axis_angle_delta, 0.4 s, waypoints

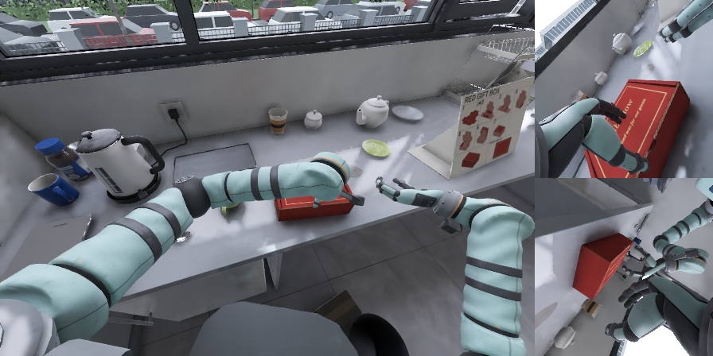R 505 -281 990, 93 25 -28, -24 97 5, 37, tips 12 15 105, 18 64 105, 3 65 105. L 464 -85 959, 1 0 -100, -99 11 -1, 67, tips 13 1 105, 18 -79 106, 4 -79 106. Base. Head 8 42. Camera 133 9 1383, 66 10 -75, 14 -99 -2

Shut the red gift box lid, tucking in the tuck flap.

right position: 0.2 -0.9 1.8; rotation: -0.71 -0.70 -0.07 0.1; gripper: 4.7; thumb: 0.0 -0.7 0.0; index: 0.0 0.6 0.0; middle: 0.0 0.6 0.0
left position: -0.2 7.3 3.9; rotation: -0.11 -0.42 -0.90 6.4; gripper: 7.9; thumb: 0.0 0.7 -0.1; index: 0.0 -0.8 -0.1; middle: 0.0 -0.8 0.0
base: 0.0 0.0 0.0
head: -0.2 0.0
